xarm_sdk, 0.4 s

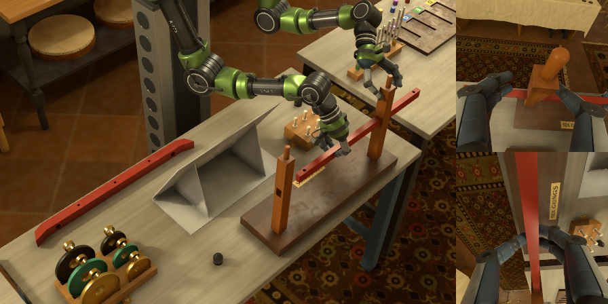R 613 -11 223, 0 18 -98, -100 3 0, 11, tips 0 -14 144, 12 14 146, -12 15 146. L 615 223 323, 77 -4 -64, -5 -100 1, 62, tips 0 40 145, 12 -39 147, -12 -40 147. Base. Camera 1314 -1160 1587, -49 49 -72, 70 71 1
right.set_servo_cartesian([612.5, -11.5, 223.4, 179.8, 10.5, -91.7])
right.set_gripper_position(77)
right.move_thumb(0.0, -13.8, 143.8)
right.move_index(11.5, 14.4, 146.2)
right.move_middle(-11.5, 15.0, 146.0)
left.set_servo_cartesian([615.0, 223.0, 322.9, 179.3, -50.0, -2.2])
left.set_gripper_position(421)
left.move_thumb(0.0, 40.3, 145.4)
left.move_index(11.5, -39.0, 146.5)
left.move_middle(-11.5, -39.6, 146.7)
base.move(0.0, 0.0, 0.0)

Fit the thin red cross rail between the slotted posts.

right.set_servo_cartesian([613.1, -14.5, 226.1, 179.9, 10.2, -91.7])
right.set_gripper_position(1)
right.move_thumb(0.0, 8.6, 132.2)
right.move_index(11.5, -4.0, 138.1)
right.move_middle(-11.5, -3.9, 138.1)
left.set_servo_cartesian([617.6, 221.8, 320.8, 179.4, -50.0, -2.2])
left.set_gripper_position(316)
left.move_thumb(0.0, 34.4, 145.7)
left.move_index(11.5, -30.3, 146.6)
left.move_middle(-11.5, -31.0, 146.8)
base.move(0.0, 0.1, 0.0)
